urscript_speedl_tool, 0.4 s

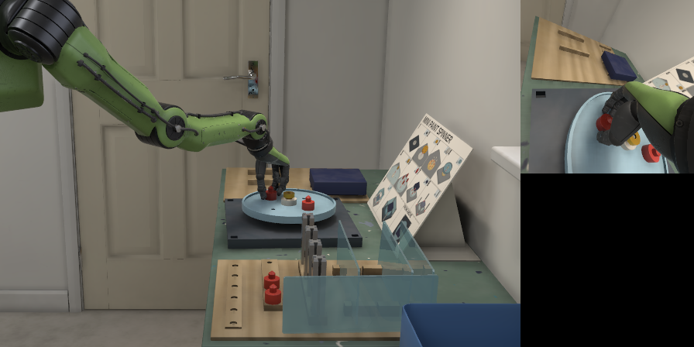R 32 546 1804, 0 100 -1, 64 1 77, 36, tips 14 21 125, 24 72 125, 6 73 125, -10 40 65. Base. Camera 627, 0 27 96, 100 -1 0

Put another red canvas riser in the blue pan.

speedl(in_tool([0.000, 0.000, -0.050, 0.00, 0.00, 0.00]), a=5)
rq_move(158)
set_thumb([0.000, 0.000, 0.000])
set_index([0.000, 0.000, 0.000])
set_middle([0.000, 0.000, 0.000])
set_ring([0.000, 0.000, 0.000])
set_base([0.000, 0.000, 0.000])
